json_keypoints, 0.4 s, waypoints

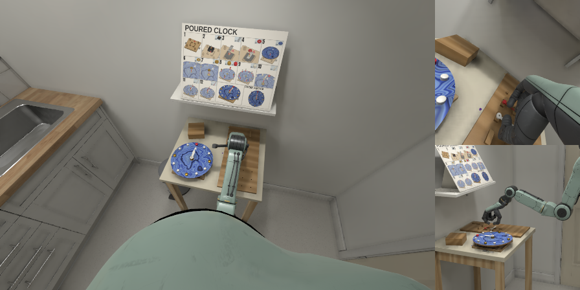R 608 -268 50, 4 -2 -100, 88 -47 4, 9, tips 22 37 128, 24 77 131, 7 52 90, -13 48 79. Base. Head -17 53. Camera 101 -22 822, 58 -18 -80, -30 -96 0
{"arm": {"points": [603.3, -265.9, 169.4, 595.3, -261.6, 48.9, 620.6, -275.0, 50.1], "thumb": [21.7, 36.8, 128.1], "index": [23.7, 76.7, 130.8], "middle": [7.5, 52.3, 89.5], "ring": [-13.4, 48.1, 79.2]}, "base": [0.0, 0.0, 0.000], "head": [-0.300, 0.920]}

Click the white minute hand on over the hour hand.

{"arm": {"points": [603.5, -266.1, 167.8, 595.4, -261.7, 47.3, 620.8, -275.2, 48.6], "thumb": [21.8, 36.9, 128.1], "index": [23.2, 77.1, 130.8], "middle": [7.4, 52.3, 89.7], "ring": [-13.4, 48.1, 79.3]}, "base": [0.1, 0.0, 0.000], "head": [-0.298, 0.920]}
